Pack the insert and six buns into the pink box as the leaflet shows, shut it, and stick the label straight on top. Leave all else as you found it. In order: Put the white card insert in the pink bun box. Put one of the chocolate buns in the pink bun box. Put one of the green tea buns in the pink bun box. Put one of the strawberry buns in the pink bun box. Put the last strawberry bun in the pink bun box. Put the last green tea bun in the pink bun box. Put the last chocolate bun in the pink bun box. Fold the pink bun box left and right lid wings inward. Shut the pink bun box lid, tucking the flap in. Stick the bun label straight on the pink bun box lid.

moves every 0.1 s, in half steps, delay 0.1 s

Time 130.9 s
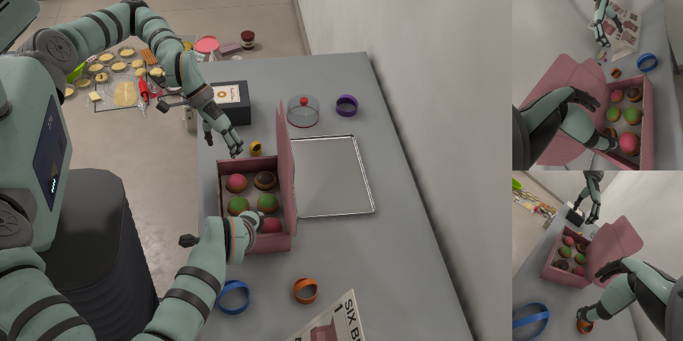C549 R495721388503600508540491591060t513503604i518576606m503576605e452675298 L480724455507600495421509561059t513497605i517425605m503425605e422686536

hold
hold
Le497534492
Le491566484
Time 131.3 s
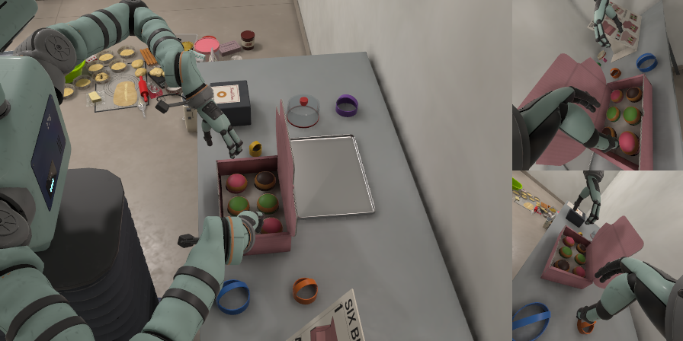C549 R495721388503600508540491591060t513503604i518576606m503576605e452675298 L480724455507600495421509561059t513497605i517425605m503425605e422689536

Le489580474
Le490584466
Le489578461
Le495550474
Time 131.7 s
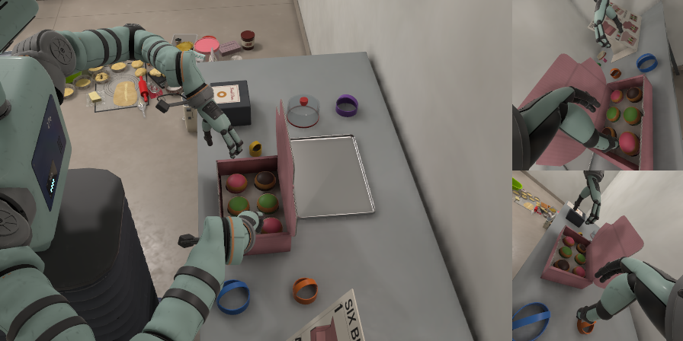C549 R495721388503600508540491591060t513503604i518576606m503576605e452675298 L480724455506600494421509561059t513497605i517425605m503425605e419706529

hold
hold
hold
hold
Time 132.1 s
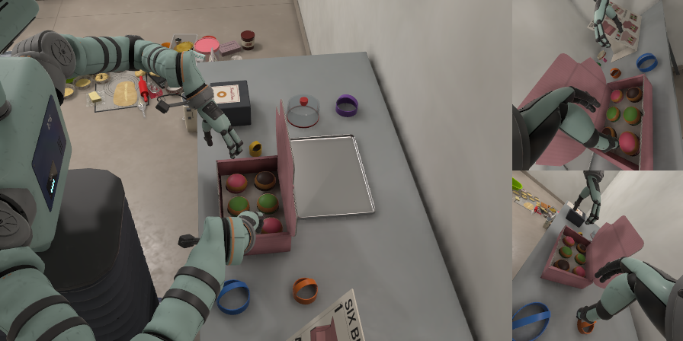C549 R495722388503600508540491591060t513503604i518576606m503576605e452675298 L480724455507600494421509561059t513497605i517425605m503425605e419708528

R503494510498486495500 L506492507503514497500
R507490520495474491500 L515488512507528494500
R512488524491470490500 L519488516509534495500
R514488525491468490500 L519488516509534495500
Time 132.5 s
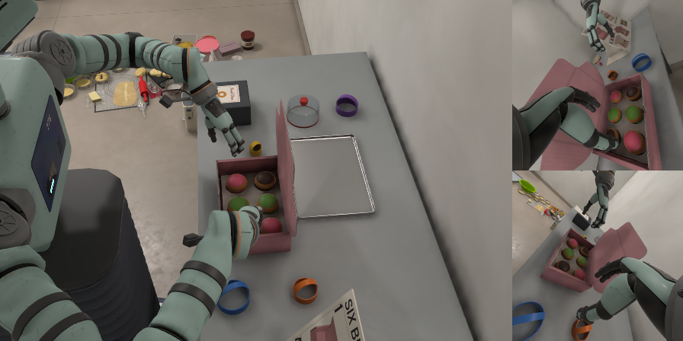C549 R496720391506600506528492596060t513503604i518576606m503576605e455675300 L482722457509600497430508571059t513497605i517425605m503425605e420706529

R513488522494468489500 L519488516509534493500
R511488521494468489500 L518488515509534493500
R511488521491468490500 L516488515509534495500e516494493
R511488521491468490500 L516488515509534495500
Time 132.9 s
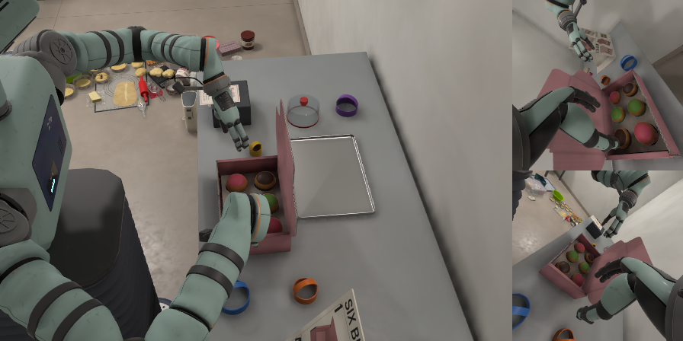C549 R500718396513599503502497600060t513503604i518576606m503576605e460676306 L487720461513599501452505587059t513497605i517425605m503425605e423703530

R513488522494468489500 L518488515509534493500
R512488524494468489500 L519488516509534493500
R513486522492468488500 L518488515509534493500
R511488521491468490500 L518488515509534493500
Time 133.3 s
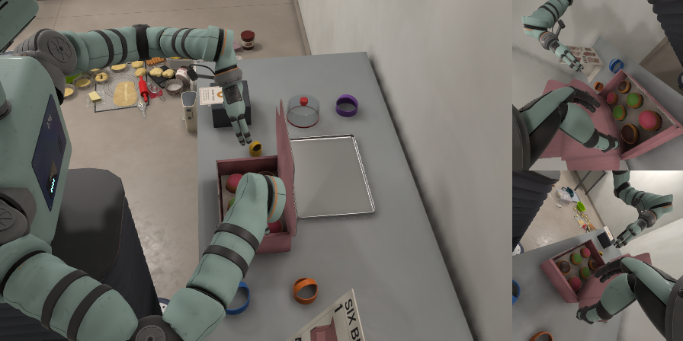C549 R504716401521598501475504597060t513503604i518576606m503576605e467675316 L492718465519598504480500598059t513497605i517425605m503425605e428700528

R511488521491470490500 L518488515509532495500
R513488522494470489500 L518488515509532495500
R511488521494468489500 L516488515509534493500
R512488520491468490500 L516488515509534493500
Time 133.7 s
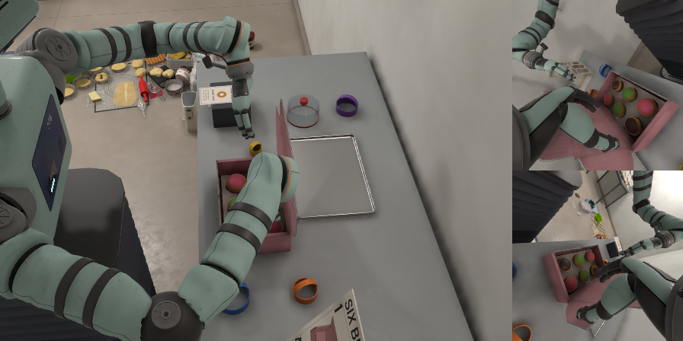C549 R507714406528596502453512587060t513503604i518576606m503576605e471674325 L496716469524597504505494600059t513497605i517425605m503425605e432696527

R512488520491468490500 L518488515509534493500
R510488519493472491500 L518488515509534495500
R505492510496484494500 L518488514509534495500
R501496503499494497500 L518486514511532494500
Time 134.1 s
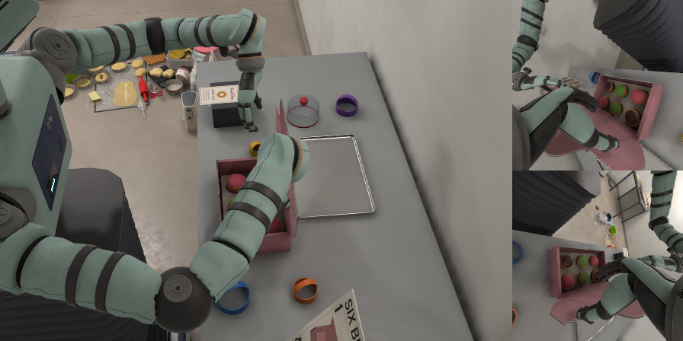C549 R510712410533594503438520576060t513503604i518576606m503576605e473673332 L501714473529596503531487594059t513497605i517425605m503425605e438692524

L516486513511532494500
L515488512509530493500
L508492507506518496500
L501494503
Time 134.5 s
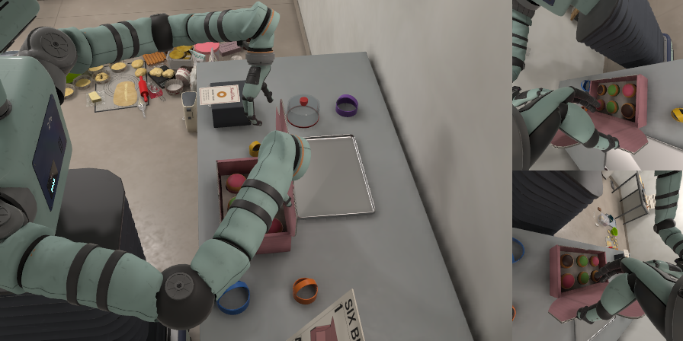C549 R510712410534594503437520575060t513503604i518576606m503576605e473673333 L504712475534594503549480585059t513497605i517425605m503425605e442689522

hold
hold
R515510500 L515512500
R532526502501502498500 L532528500e519522469
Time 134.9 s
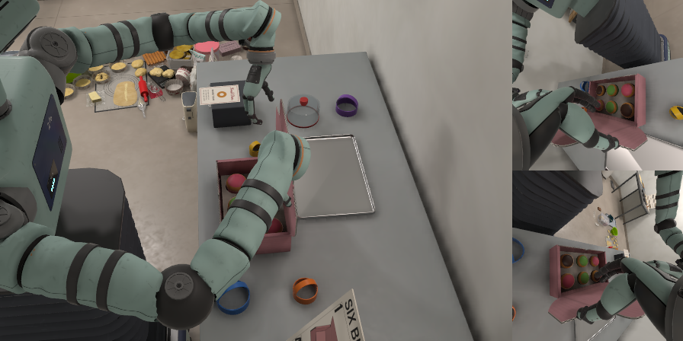C549 R511713411534594503437520575060t513503604i518576606m503576605e473673334 L506713476534594503549480585059t513497605i517425605m503425605e443689521

R536536501 L536536501501502498500
R530538501 L530538501501500498500
R516536502503504499500 L517536500498494499500
R506530502503512497500 L507532498496490499500
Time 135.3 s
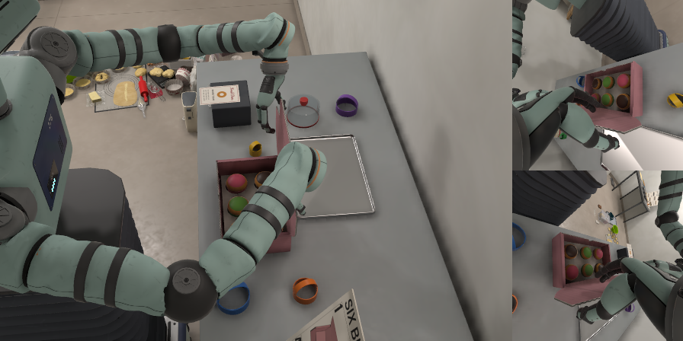C549 R518722411534594503439519577060t513503604i518576606m503576605e474678338 L513722476534594502548481586059t513497605i517425605m503425605e445694515

R497516501507522498500 L500516496493480497500
R493502502511530500500 L496500494490470498500
R491494501513532501500 L491494494490466498500
R490494498513532501500 L489494496488466497500
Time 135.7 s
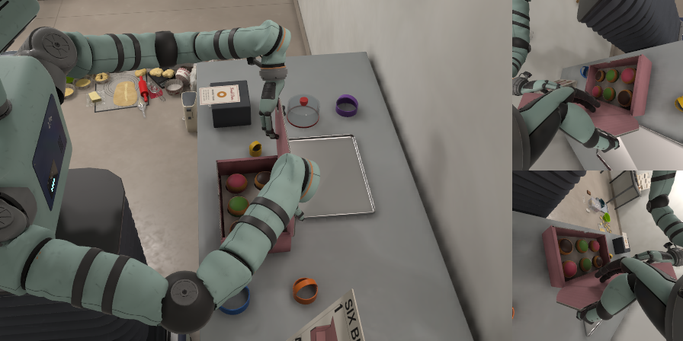C549 R518724412535594502456514589060t512503604i518576606m503576605e472681333 L513724476534594503530486594060t513497605i517425605m504424605e441699517

R487494499513534501500 L489494496487466499500
R487494501513534501500t501500501 L489492496487466499500
R488492504513534501500e492498476 L487492495486466499500
R488492504513534501500e492496477 L488494493486466499500m498501500
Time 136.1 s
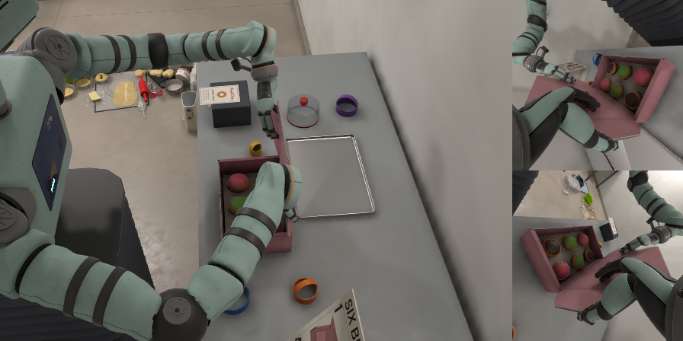C549 R515723412534594502480505598061t511502604i518576606m505576605e470682327 L510723475534594503505495600060t511497605i517425605m505424605e435703521

R488494504513534499500t503501501m498499501 L488494493488466497500t502500500
R487494506513534499500t502503500i500499500 L487492490488466497500e475524503
R486494508514534501500t502507500i500496500m499498500 L488492487487466499500t503500500
R487494512514534501500t502512500i500493500m499497499 L489494485487466499500m498499500
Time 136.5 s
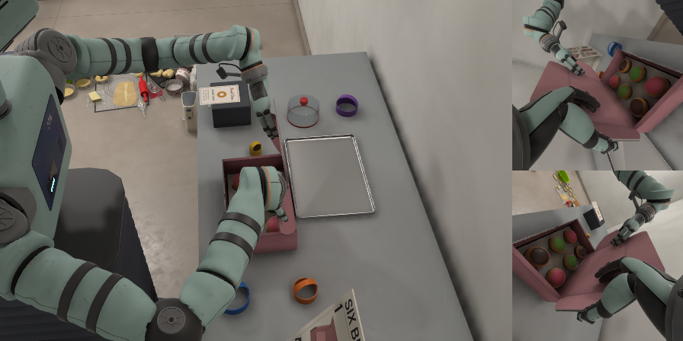C549 R513723414534594502505496600057t510504605i518575606m504574606e469682323 L508723473534594503479504598059t511498604i517425605m504426605e429707522

R488494515513534501500 L490492481486466497500t504499500
R486494518513534499500i500495500m499497500 L490492477486466497500m498497500
R485494526513532499500m499496500 L490494470487468499500t504499500
R486494531511528500500t502503499 L492494467489472500500t502499500i500503500m499500500
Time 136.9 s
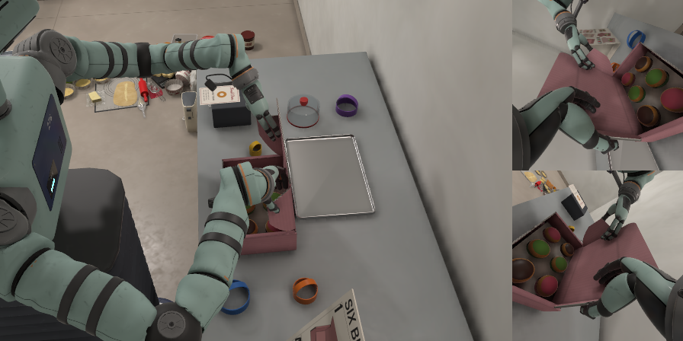C549 R511722418534594503530487595046t511511605i518568606m504570605e468685325 L507722468534594503456513589059t512497604i517425605m503426605e425711522

R490494520504514501500t502501500i500501500m500499500 L494496478496486500500t501493500i500504500m500502499
R493494506499498502500t502500500 L494498493499500502500t501486500i500508500m501505499
R496496499499492504500t502498500i500502500m500502501 L496498500501508503500t502475498i500513499m501508499
R495496496499492504500t501501500i500499500m500500501 L495496502503510503500t503469495i500517498m501509499
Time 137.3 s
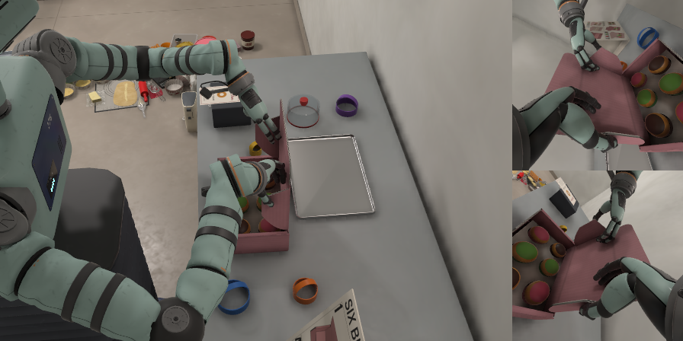C549 R509722421533595503533486593048t511508605i518569606m503569605e469686327 L506722466533594502453515587045t512489604i517432605m503430604e426711522

R496496494497492503500t501507500i500496500m500498500 L495496502503508503500t502476495
R496496494497492503500t502516499i500491499m500495499 L496496500503508503500t500507501i500497501m500501501
R495498496497492503500t503525496i500486498m500492498 L496496500503508503500t499514502m500499501
R495498496497492503500t503525494i500487497m500493498 L496496500503508503500i500495501m500502501
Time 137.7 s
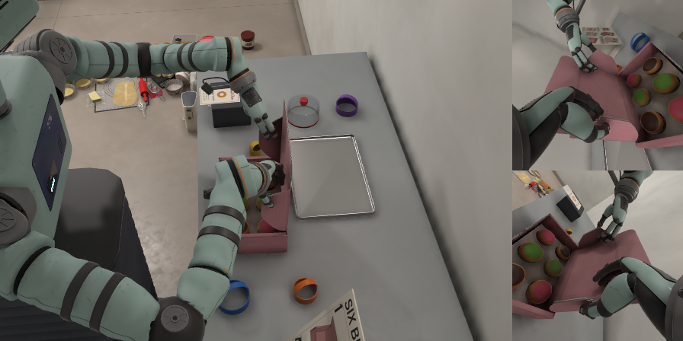C549 R509722420530595502527489596034t512517604i518561605m503565605e469684326 L505722467531595502458511590032t512481604i517438605m504435605e427709523

R497496497499492504500t502518495 L497498503503508503500t500507501
R497496497499492502500t501512497i500493499m500493500 L497498503501508503500t501501500i500503500m500502500
R497496497497492501500t500503500i500498500 L497498503501508503500t501497500i501500500m500499500
R497496497497492503500t500503500i500498500 L495496502502508505500t502488499i500504500m500501500
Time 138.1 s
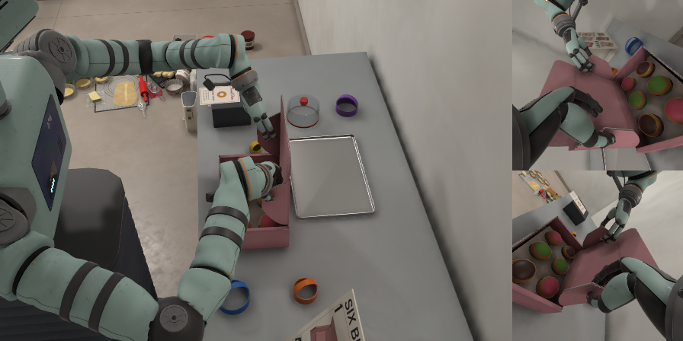C549 R509722419528596503522491597012t513531601i518551603m503558604e469683325 L505722467529596502463509592039t512489605i517439605m504438605e427708523

R497496497497492503500t501506498i500498499m500497499 L495496502502508505500t502479496i500509498m500504499
R495496496499492504500t501503499i499500500m500499500 L496498500501508503500t502477495i499511497m500506498
R495496496499492504500t502512496i499493499m500495499 L496496500501508503500t503475493i499513496m500507498
R495496496497492503500t501509498i500496500m500496500 L496496500503508503500t502483495i500508498
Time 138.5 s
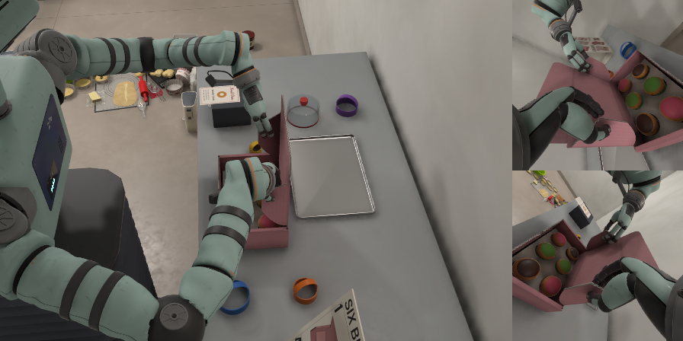C549 R508722418526597503516493599009t513531602i517549603m503554604e470682325 L504722468526597501469507595012t513470601i517449602m504442603e429706523

R495496496497492503500t502516494i500491498m500494499 L496496500503508503500t502488496i500505499
R495496496499492504500i500494498 L495496502503508503500t501490496i500504499m500502500
R495496496499492504500t502516492i500491496m500496498 L495496502503508503500i500505498
R497496497497492503500 L496496500501508503500t502485493i500512495m500509498
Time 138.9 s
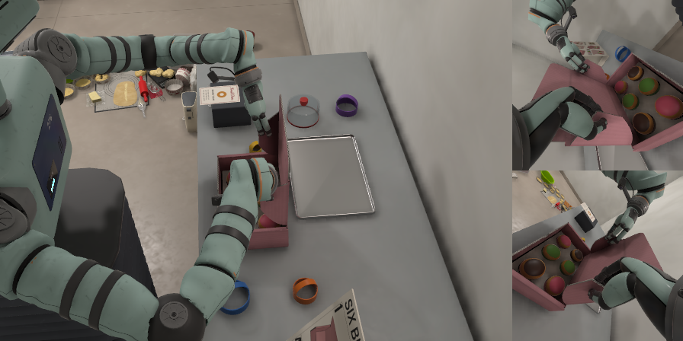C549 R508722417523597502510496599000t514536601i517546603m503549603e470681325 L504722469523597502475504597003t514464600i517452602m504446603e430704524

R497496497497492503500t502519491i499486494m500493498 L496496500501508503500t502485493i500513495
R495496496497492501500 L497496503503508503500t502485493m500508499
Lt501483492i499514495m500505499
R499496497500498500500t503521489i501485493m501494498 Lt501482492
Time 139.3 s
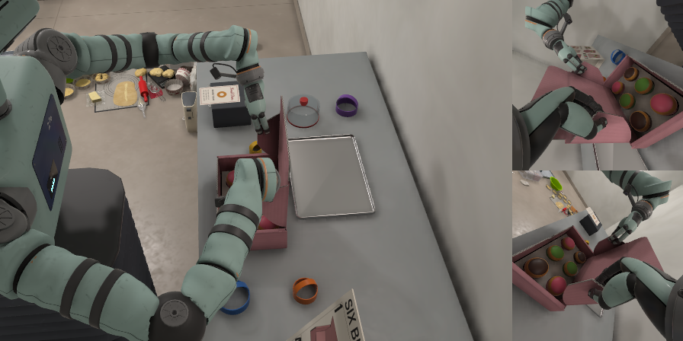C549 R507722417522598501504498600000t513535602i515545603m503547603e470680326 L503722469521598502480503598000t514464601i519453603m504454602e431703524

L497498497500502500500t502481491i498515494m500504499
Lt502480490
R496496500t503522489m500495498 Lt502479489i496515493m500505499
Lt502478489m500504499
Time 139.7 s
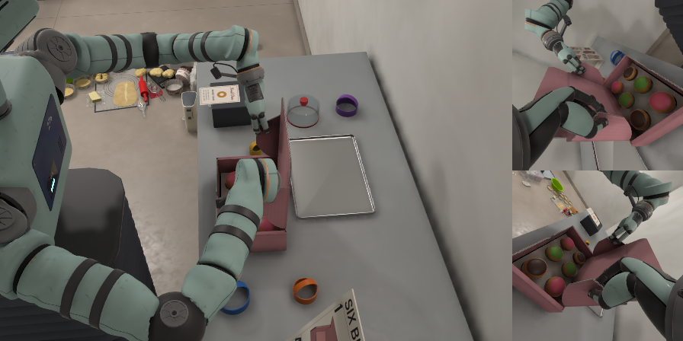C549 R508722417521598502504497600000t513535602i515545603m504546603e470681326 L503722469521598501480503598000t515465602i522455603m504455602e431703524

L496496499
hold
Lt501480490i497514493
R492500499500502496500 L492500499500502496500t500486494i497511496m500501500
R477506499500504485500t503521489 L475508503501506486500t501486494m500502499
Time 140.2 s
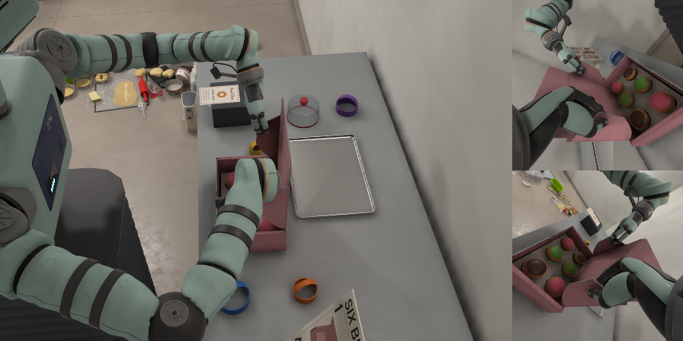C549 R507722417522598502504497600000t513536602i515545603m503546603e470681326 L503722469522598501481503598000t514464602i517454604m503455603e430704524

R462512498501504475500t502514494i502489496m500498500 L461514506501508475500i501510496e447542509
R454516497504500469500t502517492i502488495m500497499 L455520504499506470500t503482492i500513494m501505498e434556504
R454520497504496467500t502516493 L455524500498506467500t503479490i499514493m501506498
R457526496504496467500t502519491i499487494 L460528499499506465500t504477488i499516492m501507497
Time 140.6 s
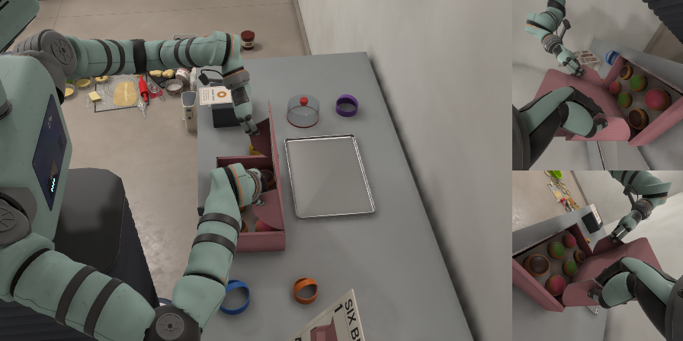C549 R500725416540591503505495600000t513535602i518545604m503547604e466687320 L496726470540592500486506599000t513465603i518455604m504455603e416714525

R460530497504496467500t503522489i498486493m501495498 L462532498498506467500t504475487i497517492
R465534497505494465500t503523487i499485492 L464536499498506467500i496517491
R469536496505494465500t504524487i501483491m501493497 L468540500498506467500
R469540496502494467500 L472542500499506465500
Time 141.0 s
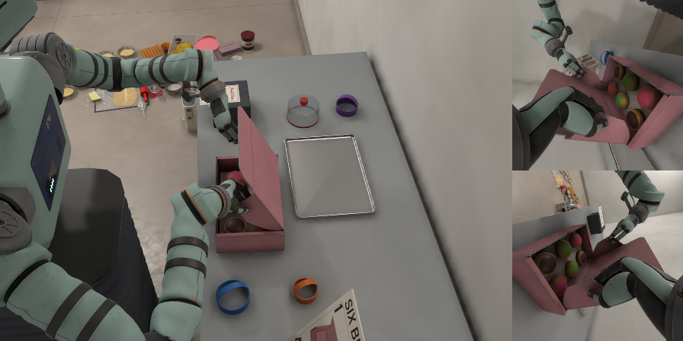C549 R493731416562578509499490599000t514536602i518545604m504547604e458701316 L488733470562578496493510599000t514465603i518455604m504455603e398726521

R474542496502494467500e452562490 L476544501501506466500e417550448
R477544498501494466500 L480546501502504467500
R482546497498496467500 L482548502502504467500
R483548495498496467500 L483548500502504467500
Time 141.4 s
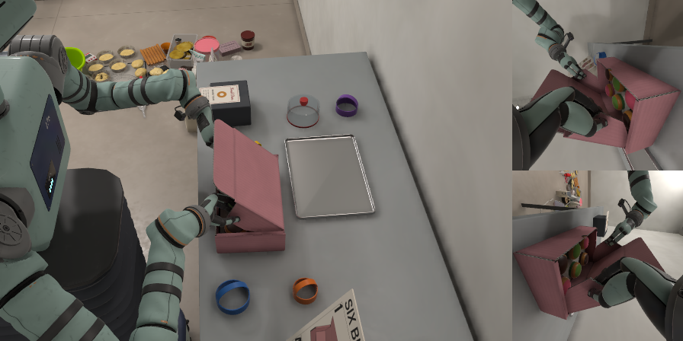C549 R488740415579560513492489599000t513536602i517545604m504546604e447714314 L484742470580560494500510599000t514465603i517455604m504455603e381735509

R484540498498496471500t502515493i500489495m500496498 L487540501504504474500t503485493i500511495m500503498
R490522498t500503499i500498499m500499500 L491520501503502486500t500497499i500502499m500501500
Rt500499500i500501500m500501500 Lt500501500i500499500m500499500
R498500499498500499500t500498500i499501500m500501500 Lt500501500i499498500m500499500
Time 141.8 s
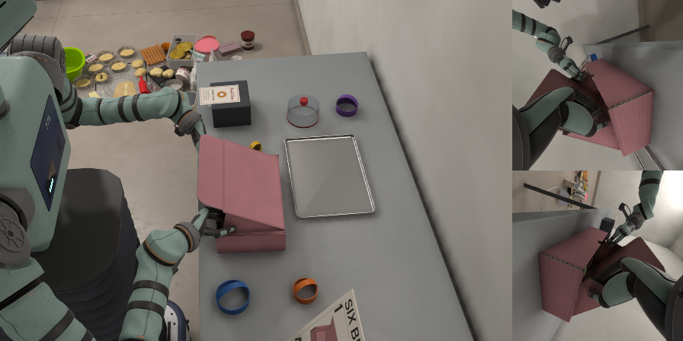C549 R486746415587547515488491599000t513535603i517546604m504547604e441720314 L482748471588546493503508600000t513466603i518454605m504454603e375737504

Rt500498500i500502500m500502500 Lt500501500i499498500m500498500
Rt500498500i500502500m500503500 L499496497t500502500i500497500m500497500
Rt500491500i500509500m500508500 Lt500509500i500492500m500492501
Rt500487501i500509501m500509501 Lt500512500i500490500m500490501
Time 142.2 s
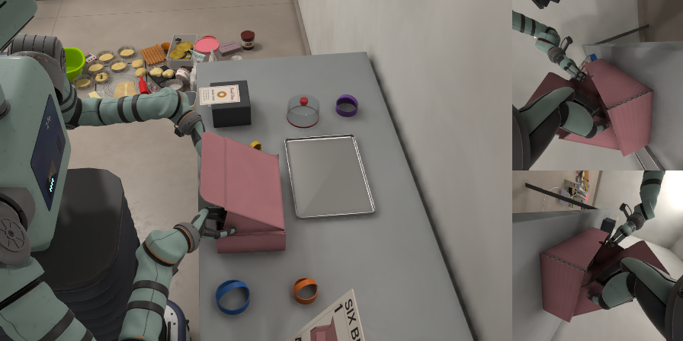C549 R486746415587547514488492599004t513532603i517548604m504550604e441720314 L482748471588547493503508600004t513468603i517452605m504452604e375737504

Rt500489501i501508501m499507501 Lt500510501i500492501m499491501
Ri501505501m499504501 Li500495501m499495501
Rt500498501
Rt500499501
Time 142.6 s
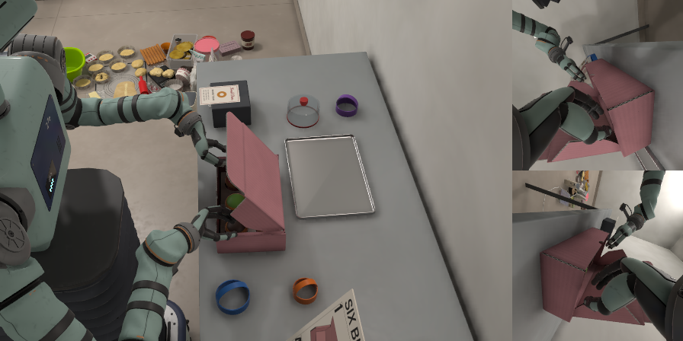C549 R486746415587547514488492599025t513521604i518558605m503558605e441720314 L482748470588547493503508600024t513479604i517442605m504442605e375737504

Lt500501500m500499500
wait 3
R480480496 L478480502
R460462497504502501500 L462464509501498503500t500502500i501497500m500498500
R463454507513508505500 L472460528505496515500
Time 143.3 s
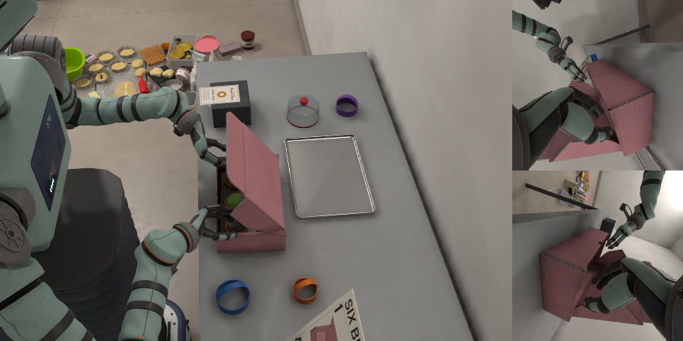C549 R483744415587547514488492599026t513520605i518558605m503558605e439720313 L479746471588547494503508600026t513480604i517442605m503441605e371736506

R476452518523512511500 L491464546507494526500t500503500m500497500e525466562
R487456527528514515500 L512470552507494533500t500504500i500497500m500497500e548458568
R493460528529514514500 L528476550508496535500t500503500e568450572
R495462528529514514500 L546478542506496535500t500505500i500495500m500495500
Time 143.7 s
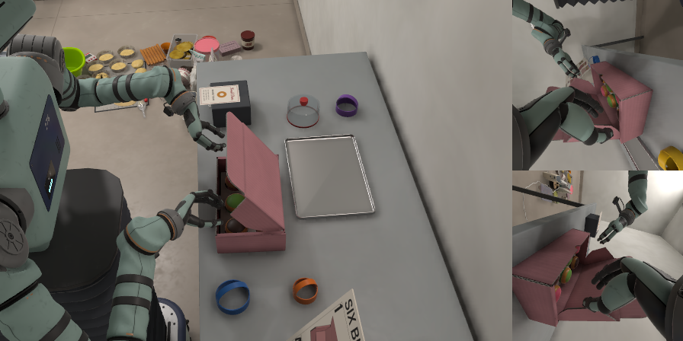C549 R478734419584553515499474597026t513520605i518558605m503558605e435727318 L478739481577564500498503600032t513483604i518438606m503438605e380726521

R493460528529516514500 L559480530504496534500t500502500i500498500m500498500
R492458527531516514500e479532548 L569480521502498533500t500506500i500494500m500494500
R492460525531514514500e478530550 L574484514500500532500t500502500i500498500m500498500
R494460526529514514500e474530554 L578486509501500530500t500507500i500493500m500493500
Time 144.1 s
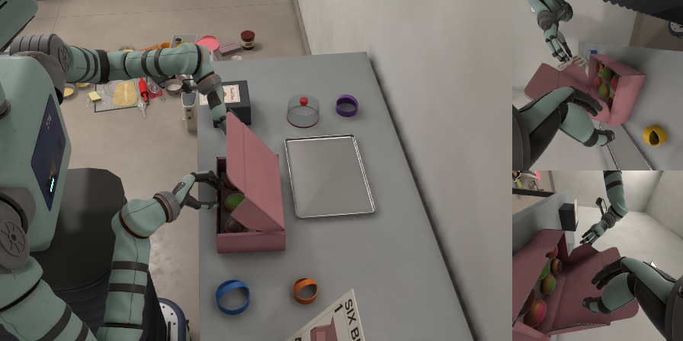C549 R477726425579559518514454588026t513520605i518558605m503558605e431735329 L492737488558582502496500600041t513487604i518434606m503433605e404715529

R494462526529516514500e472530560 L578486505502500529500t500502500i500498500m500498500
R494460526529516514500 L571486495501500526500t500507500i500493500m500494500
R495462524529514514500 L563490486499500523500t500502500i500498500m500499500
R495462524531514514500 L554494478499498519500t500507500i500493500m500493500
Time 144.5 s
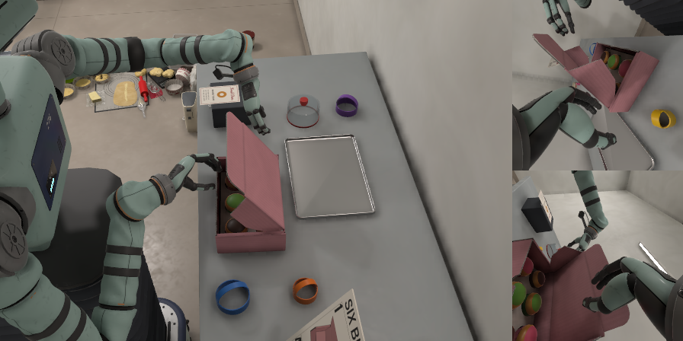C549 R476718432574563522530439574026t513520605i518558605m503558605e424741343 L508735488538592501496500600051t513492604i518428606m503429605e426706525

R497462525531516514500 L545498468500498515500t500502500i500499500m500498500
R499462525529516514500 L535500460501500513500t500507500i500493500m500493500
R501464524529514514500 L531502454500500511500t500503500i500498500m500498500
R504464523529514514500e491498555 L525506447499498508500t500508500i500493500m500493500
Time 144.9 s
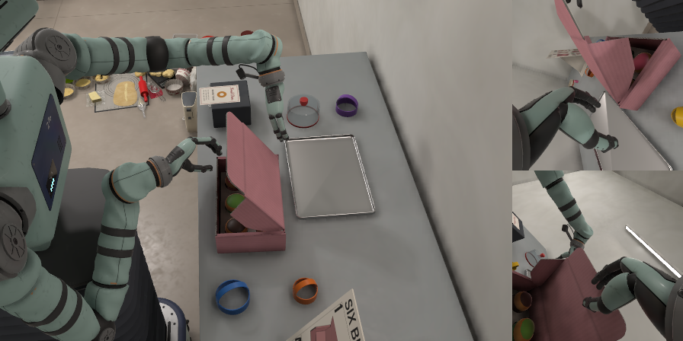C549 R476712437570566528543430557026t513520605i518558605m503558605e419743354 L517736483527596501496500600059t513496604i518425606m503425605e436703519

R506468522527514513500e514492540 L519508447500498506500t500507500i500494500m500493500
R504480512519508507500e553484502 L509504465
R499490504e590470462
Re607456452
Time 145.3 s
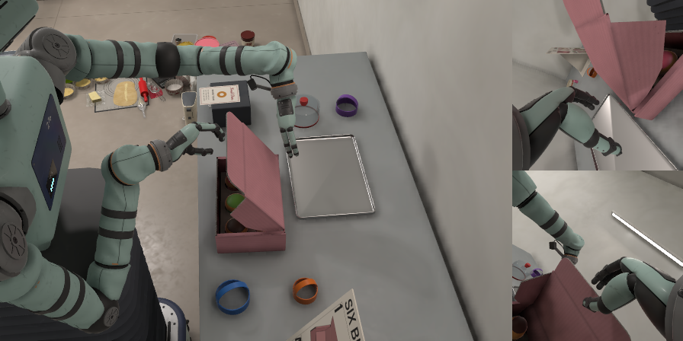C549 R477706442567566534554425538026t513520605i518558605m503558605e427739359 L521738473522598501495500600076t512505604i518416606m503416605e443703512

Re607444456
Re605434464
Re597424472
R499496497e587420481 L497498497t500502500i500498500m500498500
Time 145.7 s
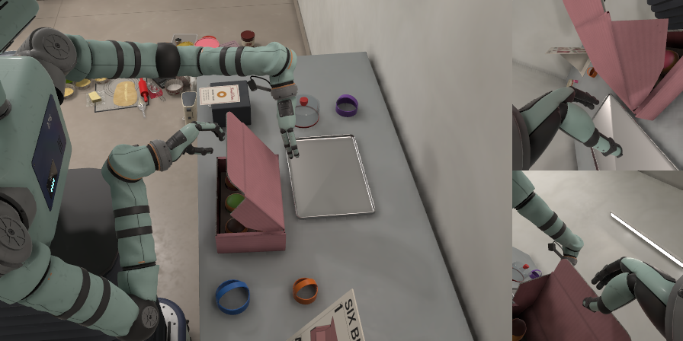C549 R477706442567566534554425538026t513520605i518558605m503558605e450726351 L521738473522597501495500600077t512505604i518416606m503416605e443703512

R505488504510506506500e551448503 L498504473500498500500t500503500i500497499m500497500
R514476514521512513500e508490529 L498514445499496502500t500502500i500498500m500498500
R521472519528514515500e488510541 L496516434499494502500t500503499i500496499m500496500
R527474519528514515500 L493516437
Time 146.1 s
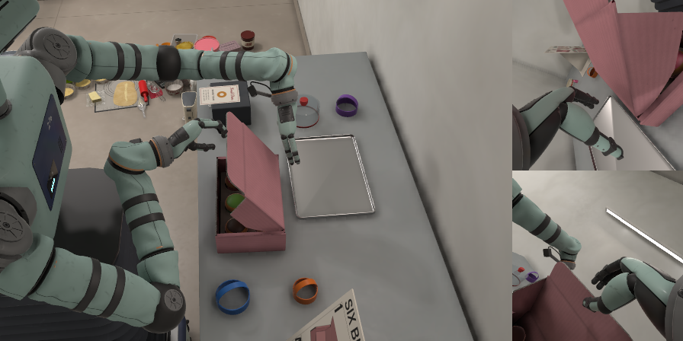C549 R480703444565566537560425527026t513520605i518558605m503558605e455720356 L521740466521598501493501600080t512508604i518415606m503414605e444705508

R531474521528514515500 L493510458498498499500
R529474518529514514500 L498502484498498499500
R519482512520510508500 Lt500501500
hold
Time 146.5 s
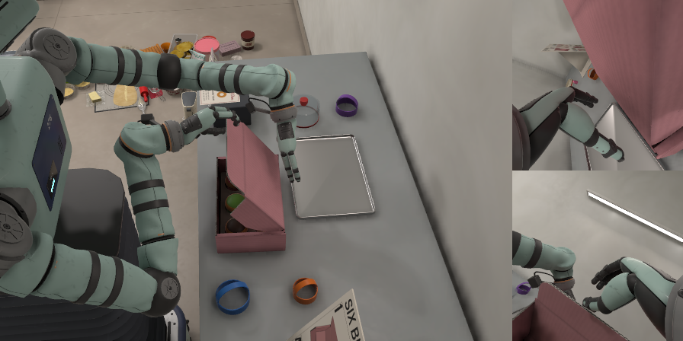C549 R486698449562565544571429505026t513520605i518558605m503558605e452722364 L521743459521598501490501600080t512510603i518412605m503411605e444707506

hold
L497496497
hold
hold
